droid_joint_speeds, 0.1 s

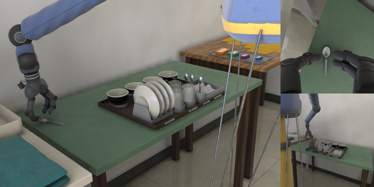R joints 70 10 -102 41 -70 -7 -138, 921 -146 30, -3 -12 -99, -16 -98 12, 30, tips 0 -27 159, 15 25 160, -15 26 160. Torso joints 917. Base. Camera 143 954 618, 27 -89 -37, -96 -27 -5

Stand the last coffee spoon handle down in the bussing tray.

[0.00, 0.01, 0.00, 0.01, 0.00, 0.00, 0.00, 0.80, 0.000, 0.000, 0.000, 0.000, 0.000, 0.000, 0.000, 0.000, 0.000, 0.000, 0.000, 0.000, 0.00]
